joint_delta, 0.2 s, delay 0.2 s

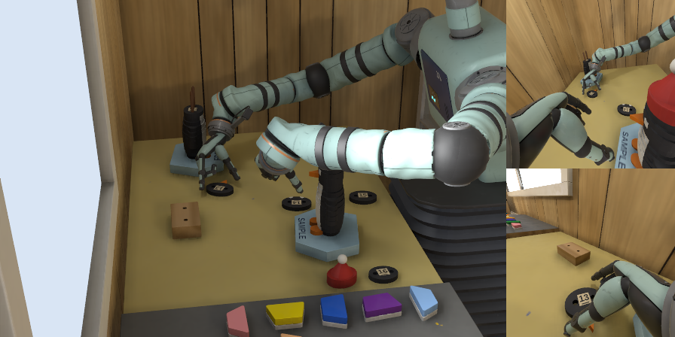R joints 60 40 -39 79 99 -59 34, 611 -60 26, -27 57 -78, 91 42 0, 54, tips 13 -6 105, 12 84 105, 5 37 62. L joints 83 84 -71 105 151 -61 -1, 490 198 152, -38 -32 -87, -64 77 0, 44, tips 13 0 104, 13 -77 105, 5 -36 62. Torso joints 151. Base. Camera 625 1424 805, -6 -89 -45, -100 8 -2

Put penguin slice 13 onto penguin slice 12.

R492486499481496510478479t500513500i500486500m499500499 Lt500499500i500500500m500500500 B500500500
